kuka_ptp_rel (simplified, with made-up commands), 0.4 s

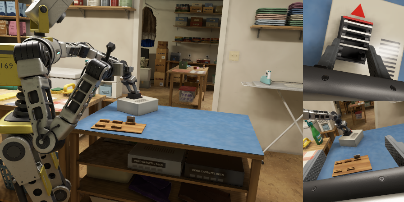R joints 10 19 16 139 -89 78 -26, 356 -119 1161, 39 92 -7, 92 -39 1, 110. L joints 91 66 -116 59 82 -44 -136, 535 616 926, 39 33 -86, 65 -76 1, 49. Torso joints 454. Base. Camera 262 -1207 1280, 22 95 -22, 98 -21 5

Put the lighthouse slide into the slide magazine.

L: PTP_REL {A1 -0.09, A2 -0.04, A3 0.01, A4 -0.05, A5 0.01, A6 0.09, A7 0.01}
L: GRIP(64.2)
